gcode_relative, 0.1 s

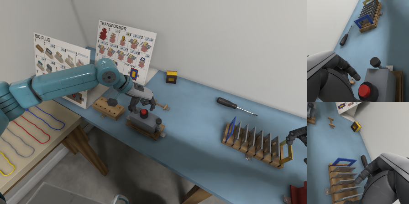R 384 -334 193, 0 1 -100, 86 51 0, 25, tips 15 19 124, 15 74 125, 7 43 74. L 463 154 123, -2 1 -100, -50 86 2, 32, tips 15 -14 124, 15 -79 126, 7 -43 74. Base. Head 15 48. Camera 120 20 578, 65 17 -74, 26 -97 0

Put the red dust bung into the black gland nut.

T2 G91 G1 X0.0 Y0.0 Z2.0 A0.0 B0.0 C0.0 S31.3
